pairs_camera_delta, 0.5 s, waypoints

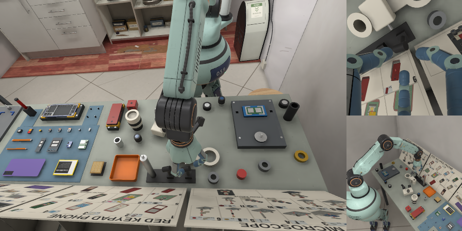R 41 148 604, 13 61 78, 42 68 -60, 40, tips 0 -28 147, 24 14 146, -24 14 147. Base. Camera 1514, -13 -60 -79

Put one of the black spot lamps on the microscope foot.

position x=+9 y=+38 z=+55 rotation rx=-0.1 ry=-1.0 rz=-0.5 grip=+1 thumb thumb_x=+0 thumb_y=+0 thumb_z=+0 index index_x=+0 index_y=+0 index_z=+1 middle middle_x=+0 middle_y=+0 middle_z=+0 | base forward=+0 left=+0 turn_left=+0.0
